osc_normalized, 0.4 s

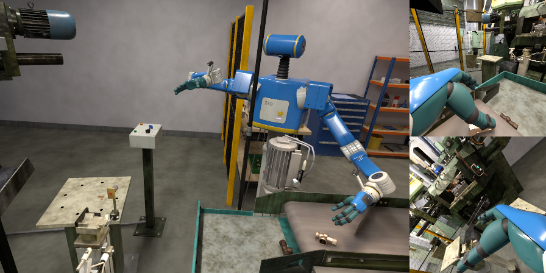R 554 -329 519, 94 29 -15, 25 -93 -28, 96, tips 15 -12 123, 21 106 124, 4 106 125. L 596 412 137, 16 -66 -73, -99 -9 -14, 82, tips 15 2 124, 21 -95 125, 4 -96 125. Base. Camera 1534 327 745, -81 -45 -37, -50 86 5

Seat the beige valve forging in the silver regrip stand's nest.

[0.000, 0.000, 0.000, 0.000, 0.000, 0.000, -1.00, 0.000, 0.000, 0.000, 0.000, 0.000, 0.000, 0.000, 0.000, 0.000, 0.004, 0.159, -0.242, 0.074, 0.012, -0.006, -0.71, 0.000, 0.000, 0.000, 0.000, 0.000, 0.000, 0.000, 0.000, 0.000, 0.000, 0.000, 0.000]
